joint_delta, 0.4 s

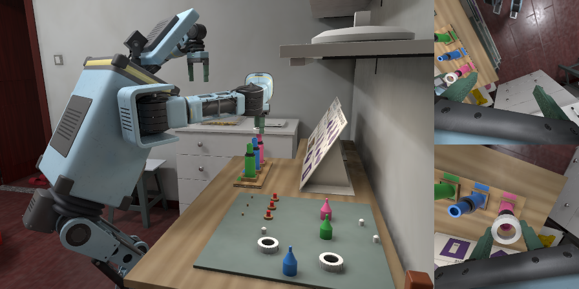R joints 123 16 -83 61 88 -98 69, 636 -123 178, 0 0 -100, 40 92 0, 51. L joints 146 24 -76 84 113 -115 68, 484 120 403, 0 0 -100, 0 100 0, 110. Torso joints 355. Base. Camera -384 -1179 476, 58 78 -24, 80 -60 -3

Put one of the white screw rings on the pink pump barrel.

R467507489513484532503490 L499501500501500501500500 B500500500
